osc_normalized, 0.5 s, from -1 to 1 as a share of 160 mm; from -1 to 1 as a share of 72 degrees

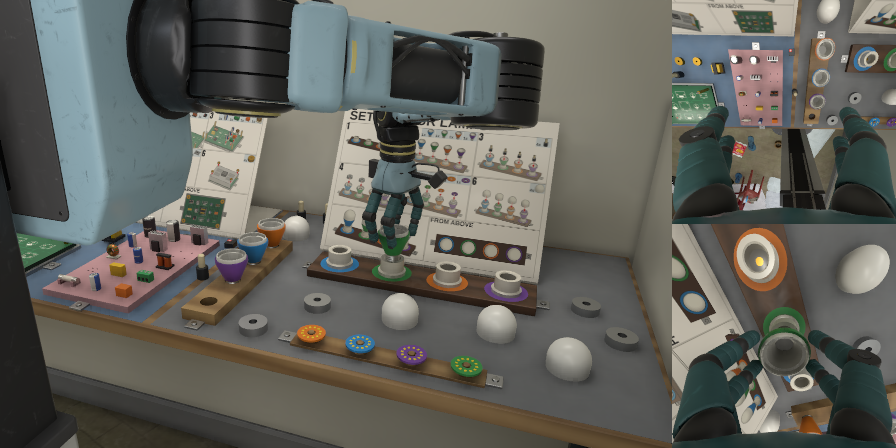R 513 -273 95, 0 0 -100, -95 32 0, 50, tips 19 -33 131, 19 33 131, -19 33 131, -19 -33 131. L 437 91 324, 0 0 -100, 0 -100 0, 112, tips 19 66 131, 19 -66 131, -19 -66 131, -19 66 131. Base. Camera -360 -466 469, 88 30 -38, 33 -94 1

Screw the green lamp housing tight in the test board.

[-0.001, 0.000, -0.005, 0.001, 0.003, 0.758, 0.12, 0.000, 0.000, 0.000, 0.000, 0.000, 0.000, 0.000, 0.000, 0.000, 0.000, 0.000, 0.000, 0.000, 0.000, 0.000, 0.000, 0.000, 0.000, -1.00, 0.000, 0.000, 0.000, 0.000, 0.000, 0.000, 0.000, 0.000, 0.000, 0.000, 0.000, 0.000, 0.000, 0.000, 0.000]
